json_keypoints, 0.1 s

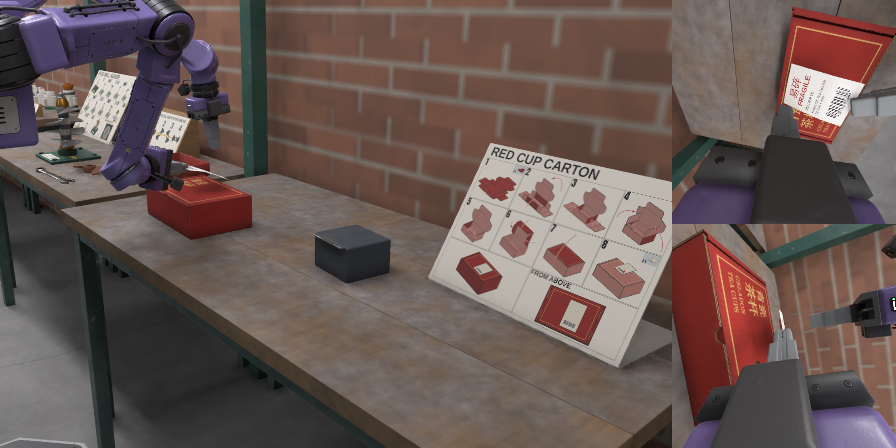R 492 41 149, 86 48 -18, 21 0 98, 0. L 598 64 192, 14 0 -99, -99 2 -14, 0. Base. Camera -185 -1387 509, 60 74 -31, 78 -63 2
{"right": {"points": [389.0, -17.2, 171.2, 489.7, 40.6, 139.2, 494.0, 40.6, 159.0]}, "left": {"points": [581.7, 64.8, 310.9, 588.5, 64.5, 190.6, 608.3, 64.0, 193.4]}, "base": [0.0, 0.0, 0.000]}

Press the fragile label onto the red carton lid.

{"right": {"points": [381.6, -18.8, 142.0, 482.2, 39.1, 110.0, 486.5, 39.0, 129.9]}, "left": {"points": [576.5, 48.7, 261.7, 583.3, 48.3, 141.5, 603.0, 47.7, 144.2]}, "base": [-0.1, 0.0, 0.000]}
